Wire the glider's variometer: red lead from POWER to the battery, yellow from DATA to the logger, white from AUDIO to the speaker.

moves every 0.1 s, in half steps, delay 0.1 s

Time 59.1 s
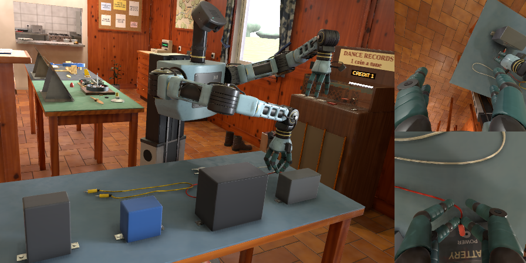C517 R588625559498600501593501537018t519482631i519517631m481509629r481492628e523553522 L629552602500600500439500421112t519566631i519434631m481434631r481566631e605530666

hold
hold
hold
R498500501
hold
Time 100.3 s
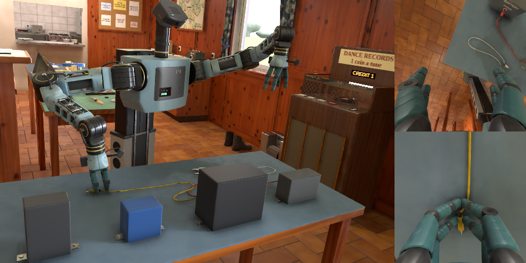C517 R426637516511599505541500409000t519496631i519506632m481511631r481489631e364562561 L589552621500600500439500421112t519566631i519434631m481434631r481566631e565530685

Rt500505498i500492497m500494498r500507498
R498498501t500504498i500493497
R498492501t500504498e499506504
R499482502t500504498e500506506
R501470502t500504498e498506509
R501462502i500493497
R499460502t500504498
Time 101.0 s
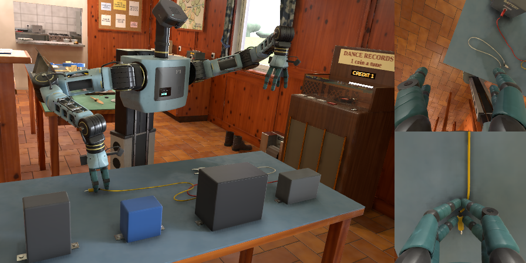C517 R426635516511599505541500409000t519495632i519507632m481511631r481489632e364563562 L589552620500600500439500421112t519566631i519434631m481434631r481566631e565530685

R499466502t500503498i500494497
hold
hold
hold
Ri500495497
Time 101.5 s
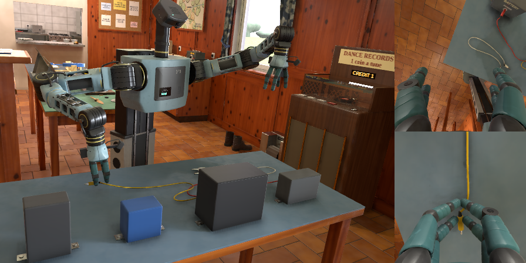C517 R426629516511599505541500409000t519494631i519507632m481511631r481489632e363562563 L589552621500600500439500421112t519566631i519434631m481434631r481566631e565530685

Rt500503498
R500498500500498500500
R501496498500490500500
R502492493500476500500
R505490488500460500500i500496498
R506486486498448501500t500502499e510496470
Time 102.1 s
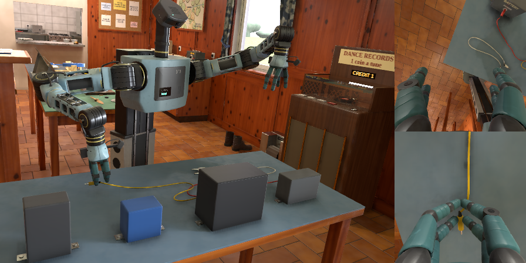C517 R426628515511599506549500413000t519494630i519507631m481511631r481489632e364561561 L589552621500600500439500421112t519566631i519434631m481434631r481566631e565530685

R509484481498436501500e512494463
R512480478498428501500e515494458
R514478477498422501500e520492453
R515478479498420501500i500496498e520494455
R517478480498420501500
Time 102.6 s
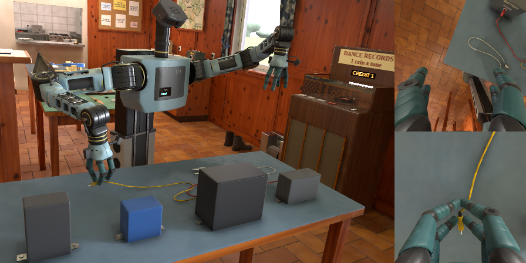C517 R428625511507599509581500441000t519494630i519507631m481511631r481489632e366560555 L589552621500600500439500421112t519566631i519434631m481434631r481566631e565530685

R518478482498420501500
R520478484498420501500
R523478487500420500500
R526480488498420501500e524492460
R527480494498420501500e523496464
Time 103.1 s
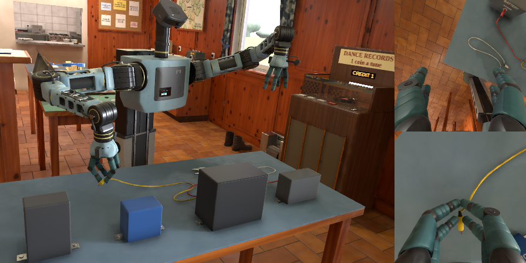C517 R432621507501599511600500492000t519494630i519507631m481511631r481489632e370558547 L589552621500600500439500421112t519566631i519434631m481434631r481566631e565530685

R529482498498418501500
R530482502498420501500t500502499
R529486506500422500500
R527486509500430500500
R530488510499442498500
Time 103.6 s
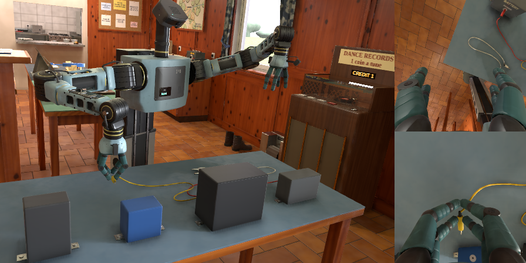C517 R438618507495599509589500545000t519494630i519507631m481511631r481489632e374557541 L589552621500600500439500421112t519566631i519434631m481434631r481566631e565530685

R528488511499456498500
R519492509
R510494507500486500500i500497498
hold
hold
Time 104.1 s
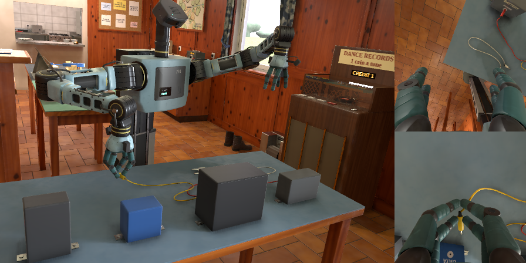C517 R442616508494600507576500565000t519494630i519507631m481511631r481489632e376555537 L589552621500600500439500421112t519566631i519434631m481434631r481566631e565530685

hold
B500499500
B504491500
B510477500
B515465500
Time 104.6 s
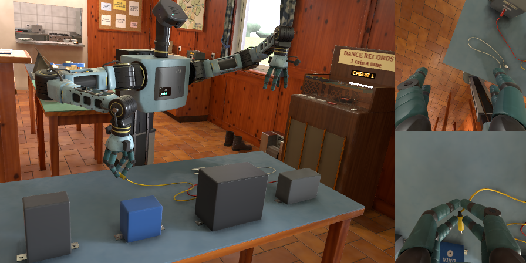C517 R442616507494600507576500565000t519494630i519507630m481511631r481489632e376555536 L589552620500600500439499421112t519566631i519434631m481434631r481566631e565530684

B516461499
B514467499
B508482500
hold
hold
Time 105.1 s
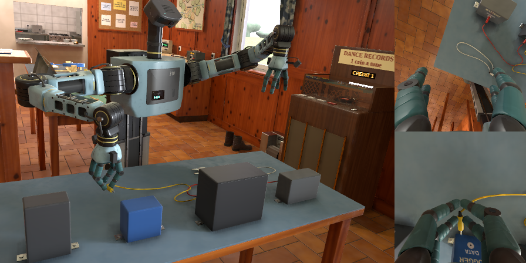C517 R437618489494599508576499565000t519494630i519507630m481511631r481489632e372555520 L583551600500600501439501421112t519566631i519434631m481434631r481566631e561530667

hold
hold
hold
hold
hold
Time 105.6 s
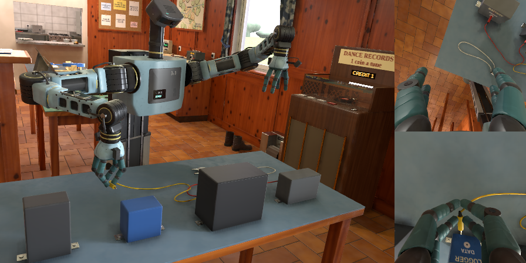C517 R438617491494600508576500565000t519494630i519507630m481511631r481489632e372555520 L585552603500600500439500421112t519566631i519434631m481434631r481566631e561530668

R500496506
hold
hold
hold
hold
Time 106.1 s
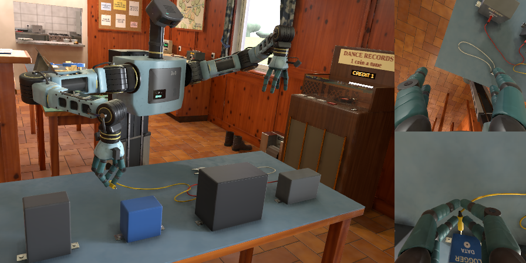C517 R438616491494600507576500565000t519494630i519507630m481511631r481489632e372555520 L585552603500600500439500421112t519566631i519434631m481434631r481566631e561530668

hold
hold
R507490490503500497500
R515480473506500492500
R525470451511502487500
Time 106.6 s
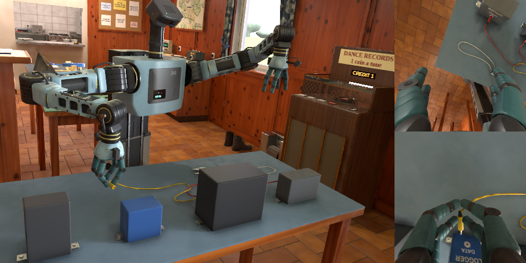C517 R438615490495599509576498565000t519494630i519507630m481511631r481489632e373555519 L584552603500600500439500421112t519566631i519434631m481434631r481566631e561530668

R533464432515502481500
R542464415519504478500
R549466403520504476500
R553474395519504474500
R554484393519504472500
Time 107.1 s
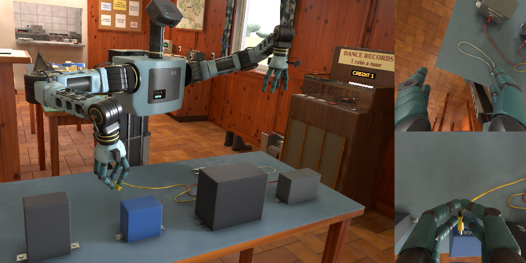C517 R446610476507598520576482563000t519494630i519507630m481511631r481489632e380553513 L584552603500600500439500421112t519566631i519434631m481434631r481566631e561530668

R551496402518504474500
R545506416514502477500
R534512438508502485500
R523518458
R512520476
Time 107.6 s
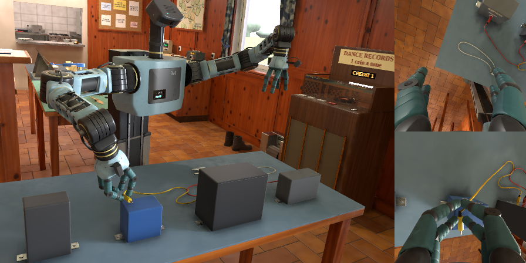C517 R455610459522592532573463558000t519494630i519507630m481511631r481489632e396550503 L585552603500600500439500421112t519566631i519434631m481434631r481566631e561530668

R505518490
R501516498
hold
R499506502
R499502502500500500500
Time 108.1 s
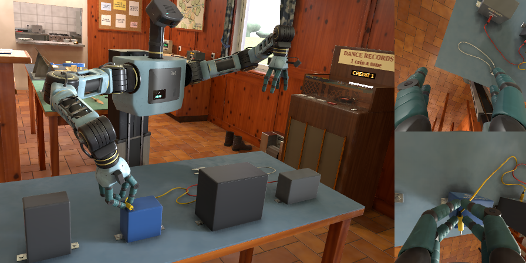C517 R457613456522592531573463558000t519494630i519507630m481511631r481489632e400550501 L584551603500600500439500421112t519566631i519434631m481434631r481566631e561530668

hold
hold
hold
Rt500501499
Rt500498500i500500499m500496498r500504498
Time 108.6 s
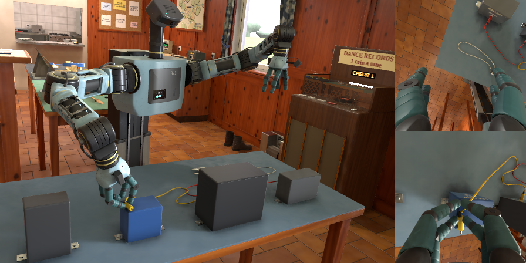C517 R457613456522592531572463558000t519494630i519507630m481511631r481489632e400550501 L585552603500600500439500421112t519566631i519434631m481434631r481566631e561530668

Rt500491501i500507501m500500499r500500499
R499498502t500487501i500512501m500503500r500496500
Rt500490501m500503500r500496500
Rt500496500i500505500r500496500
Rr500498500
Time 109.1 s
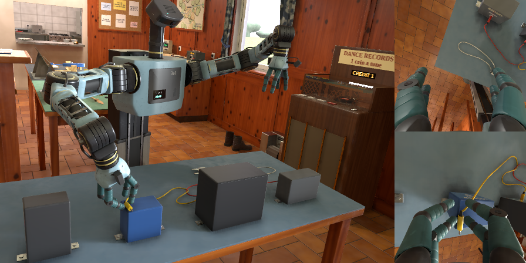C517 R457613456522592531573463558019t519482631i519517631m481514631r481486631e400550501 L584552603500600500439500421112t519566631i519434631m481434631r481566631e561530668

Rt500501500i500499500
R499498504t500502500
R496500509498504499500i500499500
R492502515497506497500i500499500
R487504520494508495500i500499500
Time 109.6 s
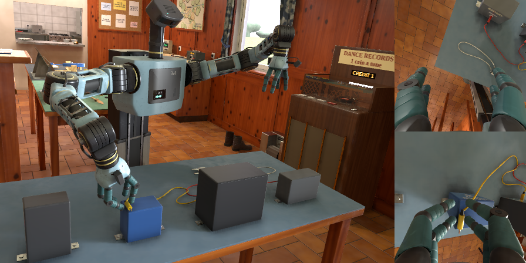C517 R456613456523592531573463558017t519484631i519517631m481515631r481485631e400550501 L585552603500600500439500421112t519566631i519434631m481434631r481566631e561530668

R488504522494508495500
R490502517497506497500t500501500i500499500
Ri500499500
hold
hold
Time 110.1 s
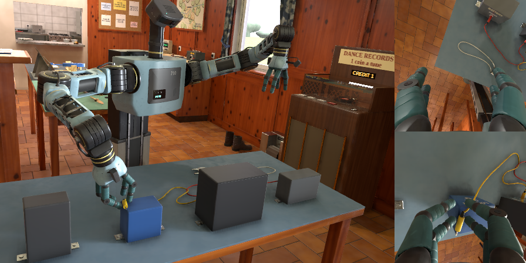C517 R455614459526593527574463555015t519485631i519516631m481515631r481485631e393551504 L584551603500600500439500421112t519566631i519434631m481434631r481566631e561530668

hold
hold
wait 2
R499498504
hold
hold
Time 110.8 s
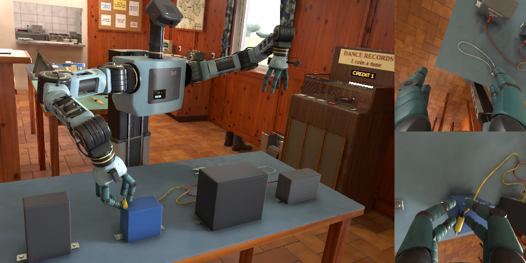C517 R455614459526592528574462555014t519485631i519515631m481515631r481485631e393551504 L584552603500600500439500421112t519566631i519434631m481434631r481566631e561530668

hold
hold
hold
hold
hold
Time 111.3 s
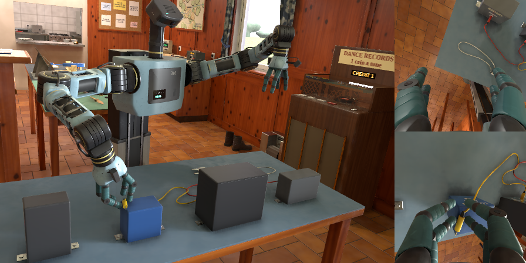C517 R455614460526592528574462555014t519485631i519515631m481515631r481485631e393551504 L584552603500600500439500421112t519566631i519434631m481434631r481566631e561530668

R492496515
R487496527
R485496527
hold
hold
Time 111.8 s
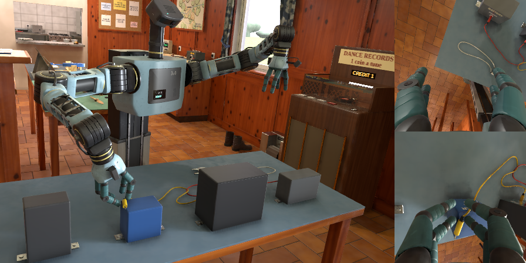C517 R453614462526593527574462555014t519485631i519515631m481515631r481485631e390551505 L584552603500600500439500421112t519566631i519434631m481434631r481566631e561530668

hold
hold
hold
Rt500497500i500501500m500485494r500515494
hold
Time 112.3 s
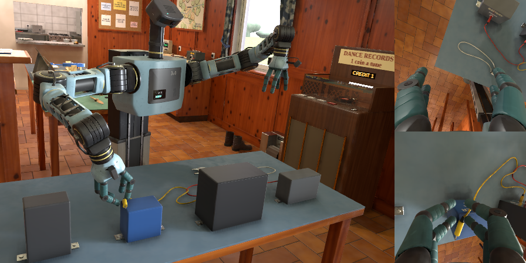C517 R453614463526592528574462555015t519485631i519515631m481515631r481485631e389551506 L585552603500600500439500421112t519566631i519434631m481434631r481566631e561530668

Rm500486494r500514494
Rm500486493r500514493
hold
hold
hold
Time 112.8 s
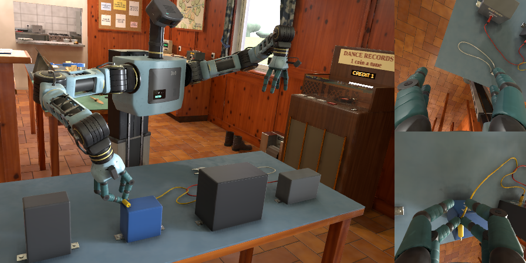C517 R453614463526592528574462555018t519482631i519516631m481508629r481493629e389551506 L584552603500600500439500421112t519566631i519434631m481434631r481566631e561530668

Rr500512494
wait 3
R494486514499502502500
R487474529495502506500
R474470553491506511500
R464478577486508517500
R465496602484512523500e434518554
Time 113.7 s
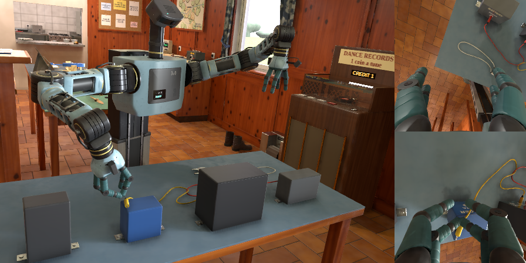C517 R450611467523594524577467555018t519482631i519516631m481505627r481495628e383552510 L585552603500600500439500421112t519566631i519434631m481434631r481566631e561530668

R474508599484512523500e449518546
R489510570
R496506537
hold
hold
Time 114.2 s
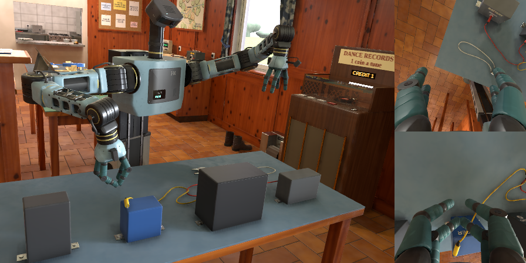C517 R446612481514598515583480552018t519482631i519516631m481505628r481494628e376554516 L584551603500600500439500421112t519566631i519434631m481434631r481566631e561530668

hold
R504494493499506502500i500502500m500497498r500503498
R511488482498510507500t500499500i500503500m500515503r500486503
R522482469497518511500r500486503
R528480461498522515500
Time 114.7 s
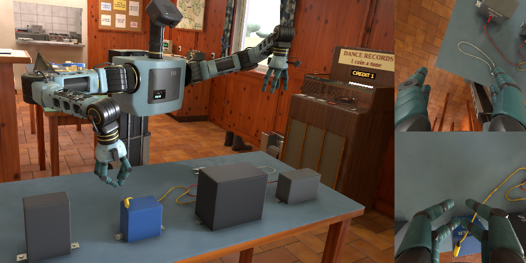C517 R447611479512598514585482550021t519481631i519518631m481511629r481489629e378553514 L584551603500600500439500421112t519566631i519434631m481434631r481566631e561530668

R533478455498526515500
R534478451499526517500m500502501
R533484449499526517500r500500501
R533494447501526516500m500499500r500501500
R531504449499520513500m500499500r500501500
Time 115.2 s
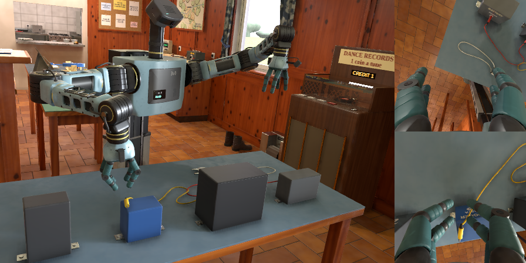C517 R453608471504599513593491536022t519481631i519519631m481520631r481480631e387551507 L585552603500600500439500421112t519566631i519434631m481434631r481566631e561530668

R527514455
R518522468
R508526483498502501500
R503524495
R500518500
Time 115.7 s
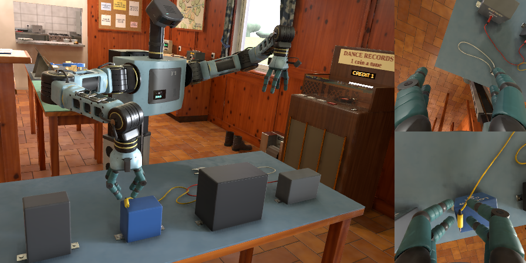C517 R458611462500599513596496528022t519481631i519519631m481519631r481481631e397550502 L585552603500600500439500421112t519566631i519434631m481434631r481566631e561530668

R501512502
hold
hold
hold
hold
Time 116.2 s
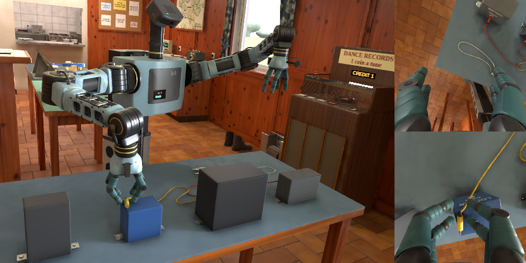C517 R458613462500599513596496528022t519481631i519519631m481519631r481481631e397550502 L585552603500600500439500421112t519566631i519434631m481434631r481566631e561530668

Rt500505500i500495500m500495500r500505500
hold
Rt500505500i500495500m500495500r500505500
Rt500505500i500495500m500495500r500505500
Rt500505500i500495500m500495500r500505500
Rt500505500i500495500m500495500r500505500
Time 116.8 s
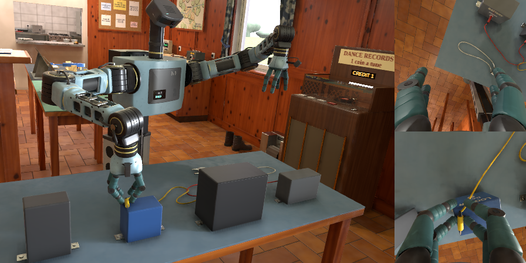C517 R458613462500599513596496528009t519488631i519513631m481513631r481487631e397550502 L585552603500600500439500421112t519566631i519434631m481434631r481566631e561530668

Rt500505500i500495500m500500499r500501500
Rt500505500i500495500m500500499r500500499
Rt500504500i500495500
Rt500502498i500496498m500493498r500508497
hold
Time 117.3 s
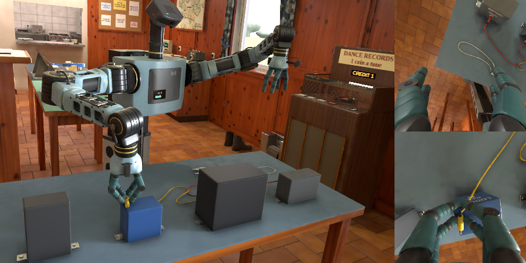C517 R458613462500599513596496528000t519494632i519507632m481513631r481488631e397550502 L585552603500600500439500421112t519566631i519434631m481434631r481566631e561530668

hold
Rt500502499i500497498r500507498
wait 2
R499494502
R498488501
R496480495503494495500
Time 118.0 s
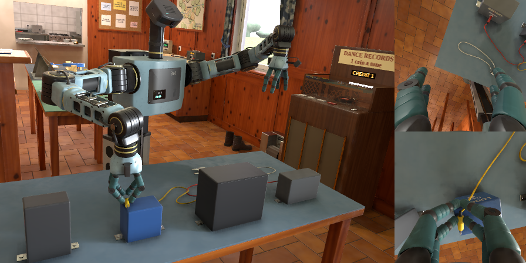C517 R458613462500599513596496528000t519494630i519507630m481512631r481489631e397550502 L584552603500600500439500421112t519566631i519434631m481434631r481566631e561530668

R492476488505486488500
R488476479508476479500
R484480467511466472500
R482486459515460466500
R480490454516456462500
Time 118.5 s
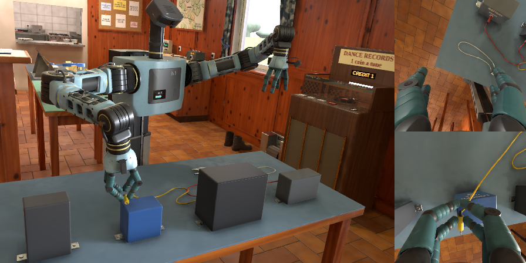C517 R456609458509598518590484540000t519494630i519507630m481512631r481489631e397550502 L584552603500600500439500421112t519566631i519434631m481434631r481566631e561530668

R483494457515458465500
R486496465510466470500
R491498477505478480500
hold
hold
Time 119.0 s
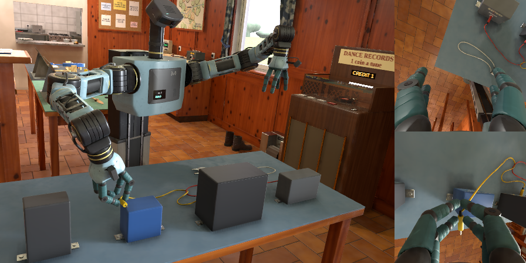C517 R454608451522592531574463557000t519494630i519507630m481512631r481489631e402550500 L585552603500600500439500421112t519566631i519434631m481434631r481566631e561530668

R499498502500498500500
hold
hold
hold
hold
hold
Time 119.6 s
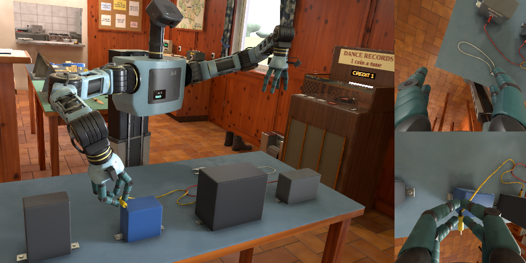C517 R454608451522592531573463558000t519494630i519507630m481512631r481489631e403551500 L584552603500600500439500421112t519566631i519434631m481434631r481566631e561530668

hold
R504500513
R509504523
R513512532
R514520533
R510522526
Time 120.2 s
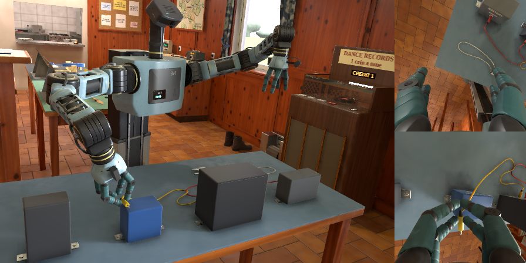C517 R455610454522592531573463558000t519494630i519507630m481512631r481489631e400551501 L584552603500600500439500421112t519566631i519434631m481434631r481566631e561530668

R507520517
R502516508
R501510504
R499506502
hold
